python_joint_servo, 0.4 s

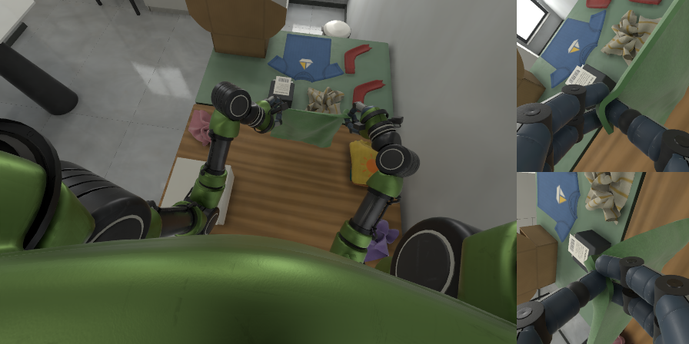R joints 16 -12 137 48 -51 138, 542 -228 318, 69 19 -70, -64 -29 -71, 0, tips 0 -5 144, 12 3 146, -12 5 147. L joints -17 5 131 32 -109 41, 540 8 318, 76 -36 -54, -64 -48 -60, 0, tips 0 7 145, 12 -4 147, -12 -4 147. Torso joints 672. Base. Camera 102 8 870, 35 5 -94, 15 -99 0
right.servo_j([0.275, -0.206, 2.396, 0.830, -0.898, 2.417])
right.gripper.move(0.000)
right.move_thumb(0.000, -0.005, 0.144)
right.move_index(0.012, 0.003, 0.146)
right.move_middle(-0.012, 0.005, 0.147)
left.servo_j([-0.299, 0.092, 2.284, 0.562, -1.911, 0.712])
left.gripper.move(0.000)
left.move_thumb(0.000, 0.007, 0.145)
left.move_index(0.012, -0.004, 0.147)
left.move_middle(-0.012, -0.004, 0.147)
torso.move(0.672)
base.move(0.000, 0.000, 0.000)

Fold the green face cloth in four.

right.servo_j([0.271, -0.191, 2.375, 0.823, -0.896, 2.420])
right.move_thumb(0.000, 0.025, 0.125)
right.move_index(0.012, -0.020, 0.132)
right.move_middle(-0.012, -0.021, 0.131)
left.servo_j([-0.292, 0.102, 2.260, 0.565, -1.906, 0.705])
left.move_thumb(0.000, -0.025, 0.124)
left.move_index(0.012, 0.021, 0.132)
left.move_middle(-0.012, 0.021, 0.132)
base.move(-0.081, 0.000, 0.001)
